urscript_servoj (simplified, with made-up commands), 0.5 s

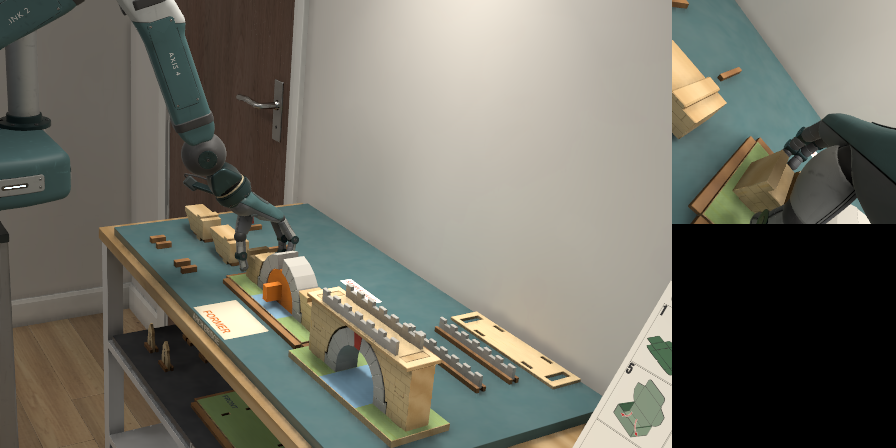R joints -78 47 113 -19 -16, 172 533 67, 17 0 -99, 0 100 0, 61, tips 15 8 124, 21 84 125, 4 84 125. Torso joints 731. Base. Camera 1578 -203 732, -79 50 -35, 51 86 7
servoj([-1.3535, 0.8280, 1.9719, -0.3240, -0.2785])
rq_move(93)
set_thumb([0.015, 0.008, 0.124])
set_index([0.021, 0.084, 0.125])
set_middle([0.004, 0.084, 0.125])
set_torso([0.731])
set_base([0.000, 0.000, 0.0000])

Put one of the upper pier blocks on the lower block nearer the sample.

servoj([-1.4136, 0.7154, 2.0255, -0.2579, -0.2001])
rq_move(94)
set_thumb([0.015, 0.009, 0.124])
set_index([0.021, 0.085, 0.125])
set_base([0.000, 0.000, 0.0002])
